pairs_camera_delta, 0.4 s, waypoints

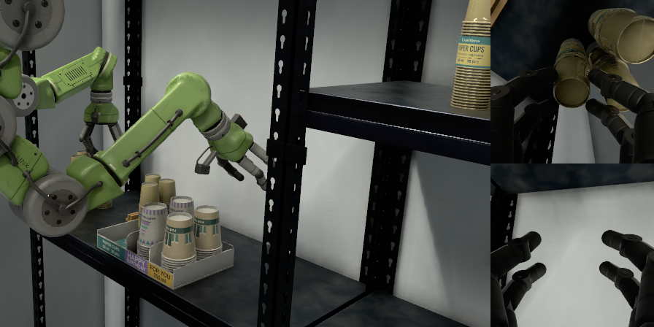R 22 21 1167, 50 58 64, -67 -22 71, 60, tips 19 -38 147, 18 38 147, -18 38 147, -18 -38 147. L -406 -29 1577, -6 95 30, -100 -6 -1, 29, tips 19 23 146, 18 -22 146, -18 -23 146, -18 23 147. Base. Camera 1215, 5 -97 -25

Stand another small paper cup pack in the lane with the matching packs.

R: position x=+0 y=+0 z=+0 grip=+1 thumb thumb_x=+0 thumb_y=+0 thumb_z=+0 index index_x=+0 index_y=+0 index_z=+0 middle middle_x=+0 middle_y=+0 middle_z=+0 ring ring_x=+0 ring_y=+0 ring_z=+0 | L: position x=+0 y=+0 z=+0 rotation rx=+0.2 ry=+0.1 rz=+0.0 grip=-8 thumb thumb_x=+0 thumb_y=-4 thumb_z=+0 index index_x=+0 index_y=+4 index_z=+0 middle middle_x=+0 middle_y=+4 middle_z=+0 ring ring_x=+0 ring_y=-5 ring_z=+0 | base forward=+0 left=+0 turn_left=+0.0
